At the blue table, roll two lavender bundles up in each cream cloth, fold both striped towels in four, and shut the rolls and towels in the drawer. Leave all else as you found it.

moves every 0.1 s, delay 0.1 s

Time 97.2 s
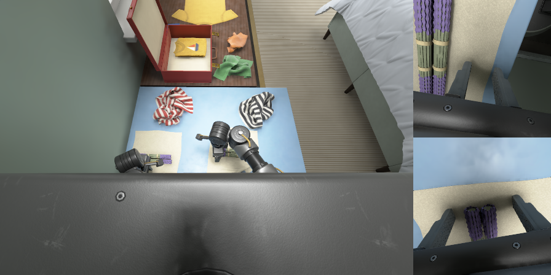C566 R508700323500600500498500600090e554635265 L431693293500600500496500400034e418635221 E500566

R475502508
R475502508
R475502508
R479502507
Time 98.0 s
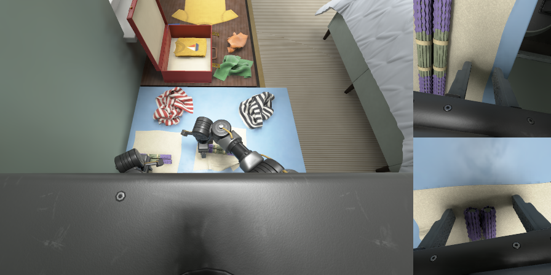C566 R493700328500600500497500600090e545630276 L431693293500600500496500400034e418635221 E500566

R500501500
R504498500
R511493499
R521486499e507508480 L500499500
R529482497e507510472
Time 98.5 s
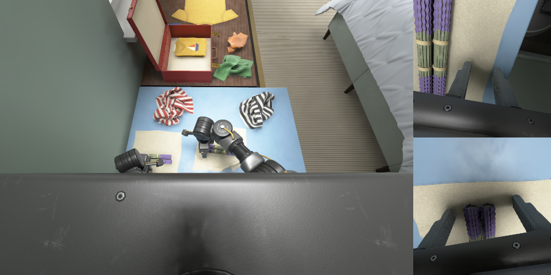C566 R495699328500600500497500600090e546631274 L431693292500600500496500400034e418634221 E500566

R534481497e506509471
R534482496500498500495 L501499500500501500500
R528488492500492499500 L506498500500507500500
R520495488500486499492 L511498501500515500500
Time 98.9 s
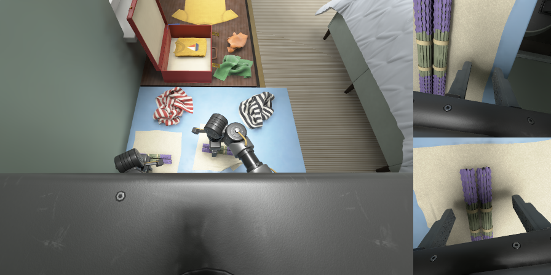C566 R509691326499600501495499600087e548635261 L431692293500600500494500400034e417634222 E500566

R515499486500482499494 L514498501500519500500
R515499485500481499492 L515497502500519500497
R515498484499482500500 L515497502500519500500
R514498485499482500494 L515497502500519500500
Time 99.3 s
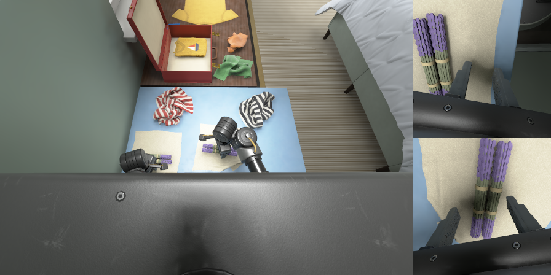C566 R516690321500600501471499596074e549636253 L437691293500600500469500405031e414634223 E500566

R514498485500482500500 L516498501500519500500
R514499485500482499495 L515498501500519500500
R514499484500481500500 L515497501500519500500
R514499485500481500495 L515497501500518500500
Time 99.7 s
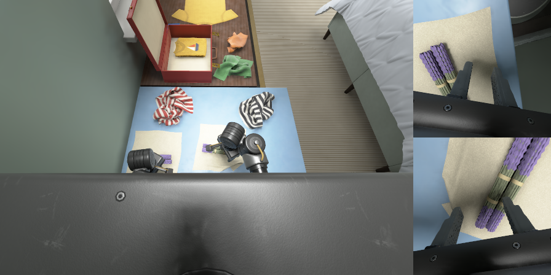C566 R521689315500600500450500587063e548637248 L442691293500600500447500415031e413634225 E500566

R515499485500482500500 L515498501500518500500
R515499485500482499494 L515498501500519500500
R514498485500482499500 L515497501500519499500
R514498485499482499495e499499482 L515497502500519499500
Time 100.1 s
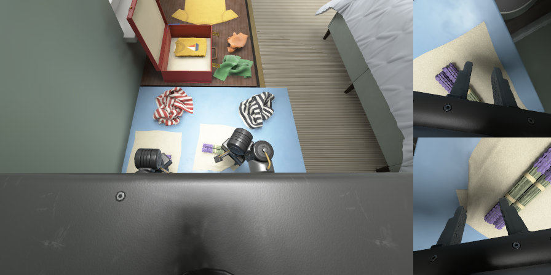C566 R527689309500600501429499571052e547637240 L448690294499600500427500432031e413635228 E500566

R514498485499482500500 L515498502500519500500
R515499485500481500494 L515498501500519500500
R514499485500481500500e502498481 L515498501500519500500
R514499485500482500495e505498481 L515497501500518500500
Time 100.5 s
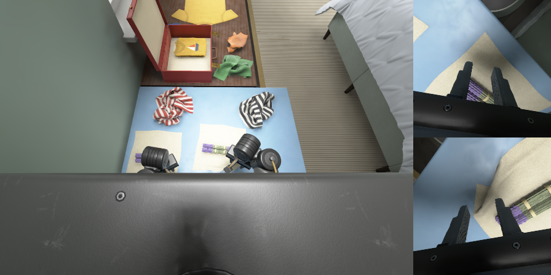C566 R532688303500600500413500550041e545636233 L454689295500600500411500454031e414635230 E500566

R515498485500482500500e505498481 L515497502500519500500
R515498485500482500494e504498481 L515498501500519500500
R515498485500481499500e504497482 L515498501500519500500
R513499486500483499500e504497484 L515497501500518500500
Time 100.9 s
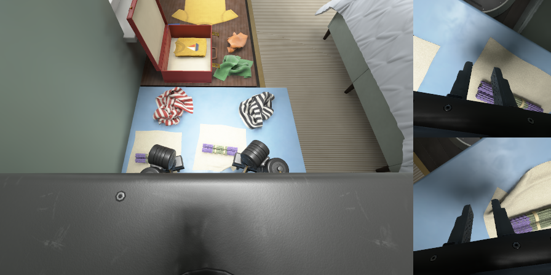C566 R538687296499600500403499526030e547635225 L461688295500600500402500480031e416636233 E500566

R508499491500489500500e503498489 L515497502499519500500
Re501499495 L514498501499518500500
R501500500500499500500 L509499501500511500500
L503499500500504499500
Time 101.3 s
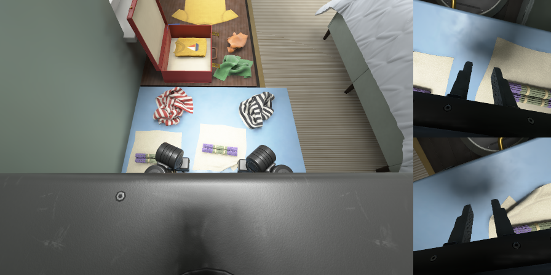C566 R542687293500600500400500509030e548634220 L467687296499600500400499506031e419637236 E500566

L500500500
L500500500500500500500
L500500500
hold
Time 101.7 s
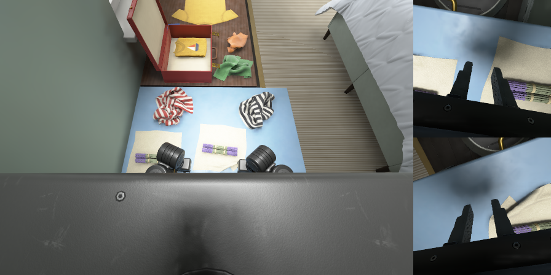C566 R542687293500600500400500509030e548634220 L468687296500600500400500510031e420637236 E500566

hold
R492506505500494500492 L511506502500500500497
R484512508500487500500 L523513505500501500500
R480516511500484500500 L530517507500502500500
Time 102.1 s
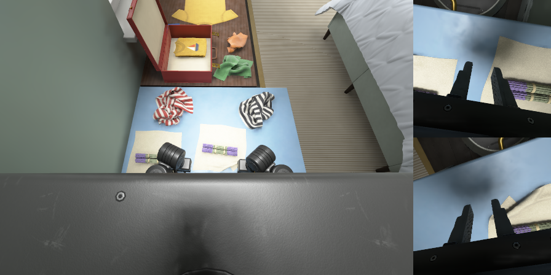C566 R540689294500600500400500504027e551635223 L470688296500600500400500510031e422637239 E500566

R481517511500483500492 L530516507
R481517511500484500500 L529515506500502499500
R482515509500485500494 L527515505
R488511505500490501500 L517512503
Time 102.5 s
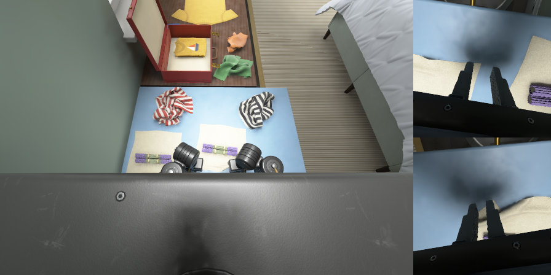C566 R533695297501600500401501483014e557637230 L480694298500600500401500512028e428638242 E500566

R496507501500496501497 L506507501
R499505500 L501504500
R499504500 L500504499
R500505500 L500505500
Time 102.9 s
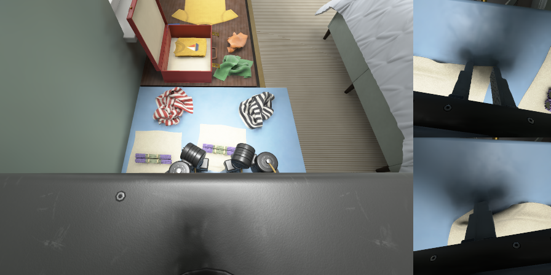C566 R530698299500600500403500474000e561638234 L485698299500600500401500513028e432638243 E500566

R501505500 L499505500
R500505500 L500505500
R500504500 L500504500
hold
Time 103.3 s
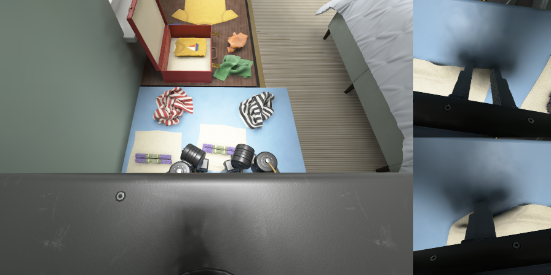C566 R530700299500600500403500475000e564638236 L485700299500600500401500513028e433638243 E500566

L499501500500500500497
R504502497500504500500 L500501500500500500496
R508502495500508500500 L500501500
R512502493499510500500
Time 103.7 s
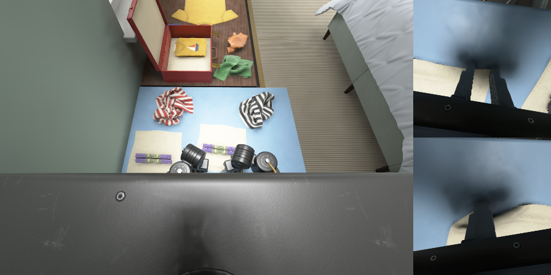C566 R530701299500600501403500476000e565638236 L485700299500600500401500513024e433638243 E500566

R512502493499510500500
R512502493500510500500
R512502493500511499500
R513502493499511499500 L500501500500500500503
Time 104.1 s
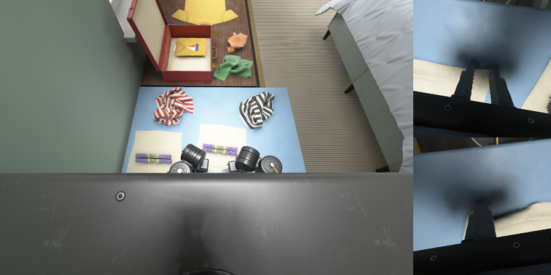C566 R535700297499600501401500490000e566637231 L485700300500600500401500513024e433638243 E500566

R513502493499511500500
R512502493500511500500
R512502493500510500500
R513502492499510500500 L500501500500500500497
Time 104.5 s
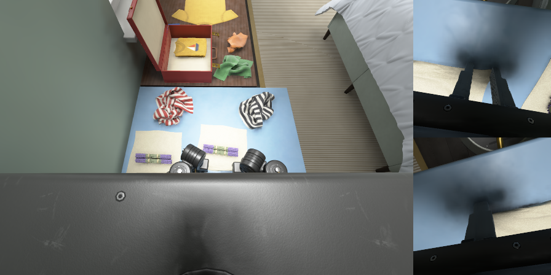C566 R539700294500600501400500507000e568636225 L485700300500600500401500513027e433638243 E500566

R512502493499510499500
R509502495500507499500
hold
hold
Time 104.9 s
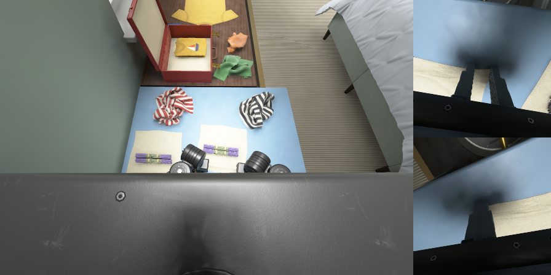C566 R543700292500600501402499517000e568636222 L485700300500600500401500513024e433638243 E500566

hold
hold
L499501500500500501503
hold
hold
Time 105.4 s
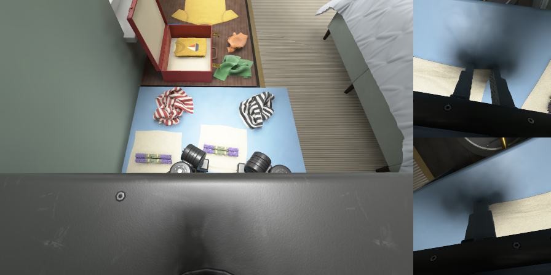C566 R543700292499600501402499518000e568636222 L485700300500600500401500513026e433638243 E500566

L500501500500500500497
hold
R502500499 L500499500
R502497499 L500496500
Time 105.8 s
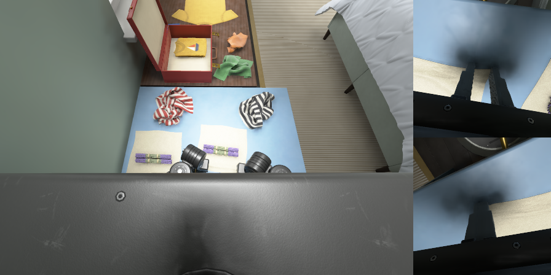C566 R543700292500600501402499518000e568636222 L485700299500600501401500513024e433638243 E500566

R500495500499500500513 L500494501
R496494502500498500500 L501494502
R492494504500497500526 L502494502
R492494504500496499500 L503494502500500500503
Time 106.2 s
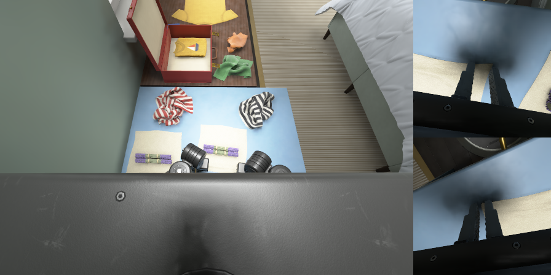C566 R542699292500600501401499516017e565636222 L485698300500600501401500513023e432638244 E500566

R494496503 L502495502
R497498502500498500500 L501498501
hold
hold
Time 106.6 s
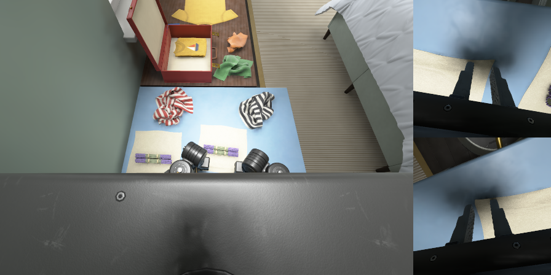C566 R540697293500600500401500512026e563636223 L486697300500600501401500513026e432638245 E500566

R500500499
hold
hold
L500500500
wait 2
R492502499 L503501496
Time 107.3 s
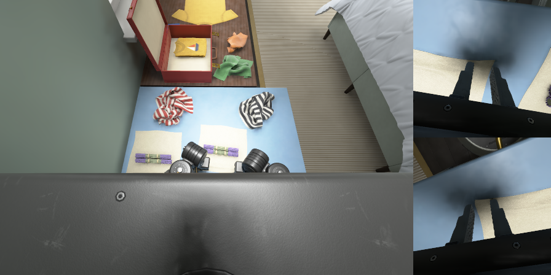C566 R540697293500600500401500512026e563636223 L486697300500600501401500513026e432638245 E500566

R486503499 L505503493
R489505499 L504506494
R496506500 L501507498
R499508500 L500507499
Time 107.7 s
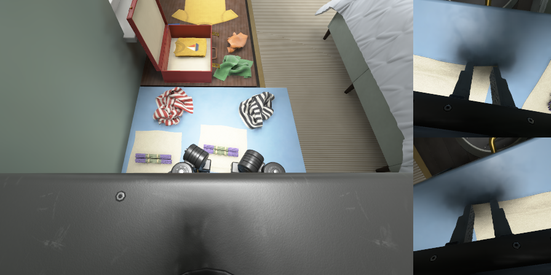C566 R536699293500600500401500512026e567636225 L488699298500600501401500513026e433638244 E500566

R500507500 L500507500
R500505500 L500505500
R500502500500500500494 L500502500500500500494
R499502500 L501501500
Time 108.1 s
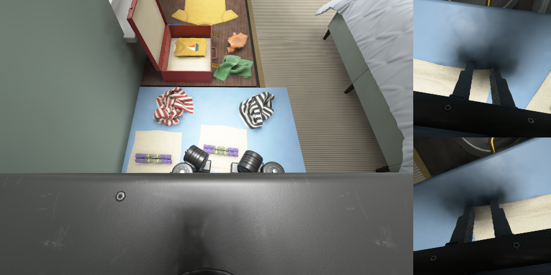C566 R536701293500600501401500512026e569636227 L488701298500600501401500513023e433638244 E500566

R497502501500500500492 L502501500499500500492
R496502501 L503501500
R497502500499500500492 L503501500500500500495
R497502500 L503501500
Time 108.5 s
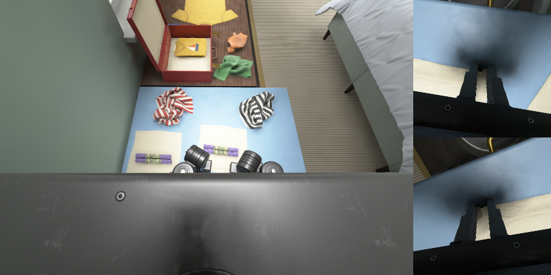C566 R535700293500600501401500512010e568637227 L489700298500600500401500513010e434638244 E500566

R497502500500500500497 L503501500500500500497
R496502500 L503501500
R497502500500500500497 L503501500500500500497
R497502501 L504501500
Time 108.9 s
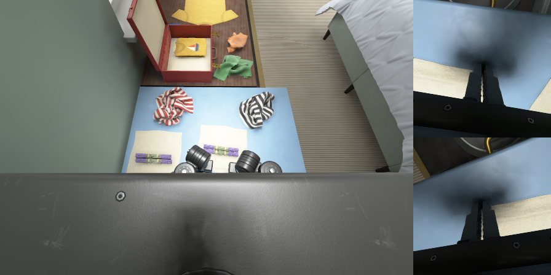C566 R534700293500600501401500512002e569637228 L490700298500600500401500513002e434638245 E500566

R496502501 L503501499
hold
L501501500
L501501500
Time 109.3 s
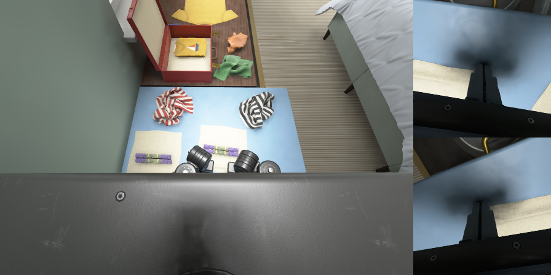C566 R533700294501600501401500513002e569637229 L491700298500600500401500513002e435638245 E500566

hold
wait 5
R500495502 L501494503
R500487504 L502486507e501500502
R501483506e472500495 L502482510
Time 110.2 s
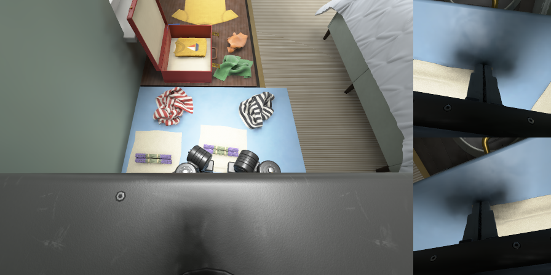C566 R533700294500600501401500512002e568637228 L491700298500600500401500513002e435638246 E500566

R501483508e472500499 L500483509
R501485508e476499501 L501485508501500500500
R501485510e479499502 L501485510
R502485513e480499506 L502485513501500500500
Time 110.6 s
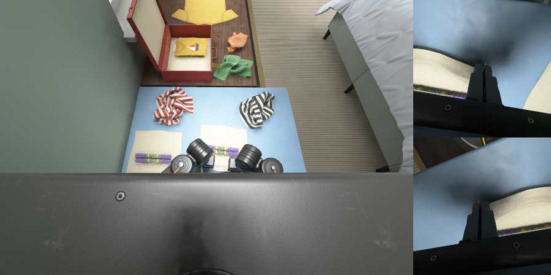C566 R533693296500600501401500512002e557637227 L491693302500600501401500513002e436638247 E500566

R502484516e480499510 L502484516
R502484517e482499512 L502484517501500500500
R502485518e488500513 L502485518
R502488519e495501515 L503488519501500500500
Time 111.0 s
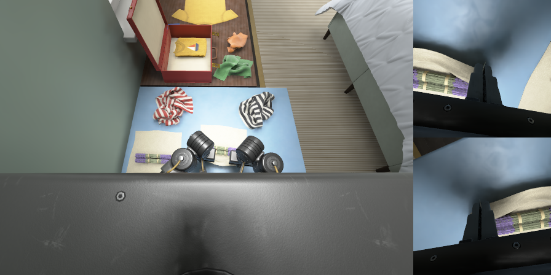C566 R534687302500600500401500512002e549636230 L492686308500600502401500513002e438637251 E500566

R503491521e498501518 L503491520501500500500
R503494520e498501519 L503494521502500500500
R503494521e500501518 L503495521
R502498520e506501518 L502498520
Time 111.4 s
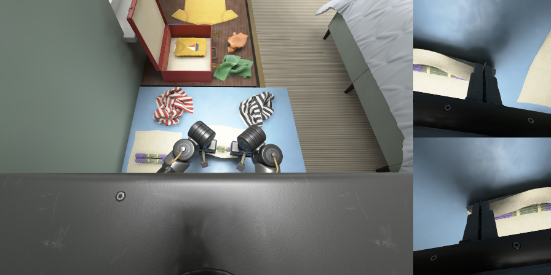C566 R535683310500600500401500512002e546637237 L493682316500600504401499513002e441636256 E500566

R502502520e508501518 L502501519501500499500
R502504519e506500518 L503504519
R503504519e504500518 L503505519502500500500
R503507516e505500515 L502507517
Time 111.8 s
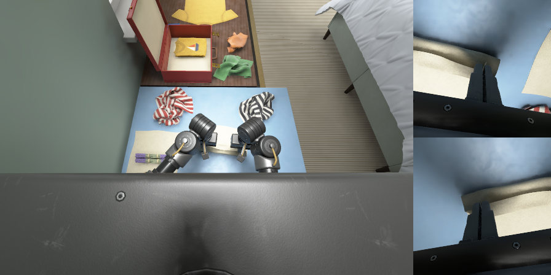C566 R536683319500600500401500512002e549637245 L494683324501600505401500513002e445635261 E500566

R502509515e507500514 L501509515
R501511513e508500513 L502510513501500499500
R501511513e508500513 L502511513
R502512510e508500510 L501512510501500500500
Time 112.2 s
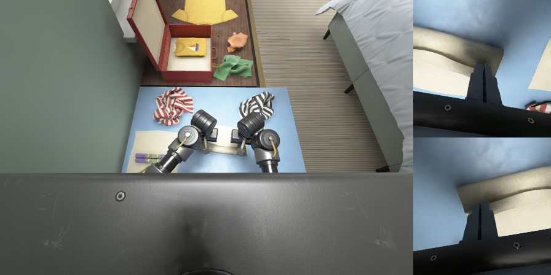C566 R537686325500600500401500512002e551637251 L495686330501600506401500513002e447634266 E500566

R501511508e508499508 L501512507
R500512506e508499506 L501512506
R500513506e509499507 L500513506
R501515504 L500514505
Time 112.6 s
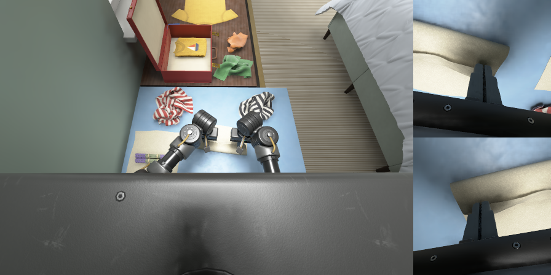C566 R537692329500600500401500512002e556637256 L496692334501600507401500513002e448633269 E500566

R501515503 L501515503
R501516501 L501515501
R500520499 L500520499
R500520498 L499520498
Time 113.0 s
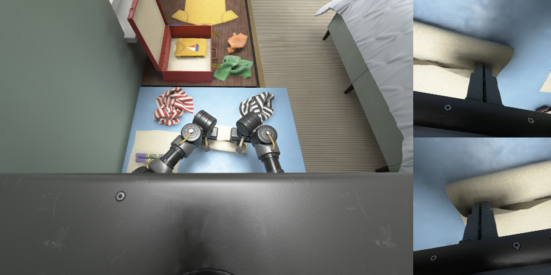C565 R538695332500600502401500512002e559636260 L496695338501600509401500513002e449632273 E500566

L499519497
hold
hold
hold
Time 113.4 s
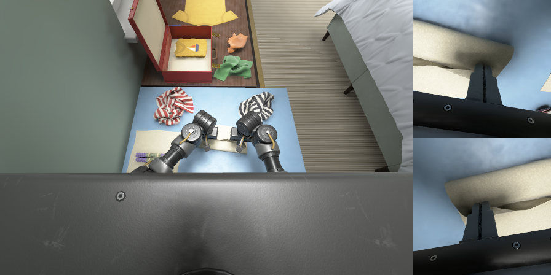C565 R538695333500600502401500512002e558637261 L496695338501600509401500513002e449632273 E500566

R500508497 L499507497
R500498497 L499498497
R500497499 L500496499
R500497499 L500496499
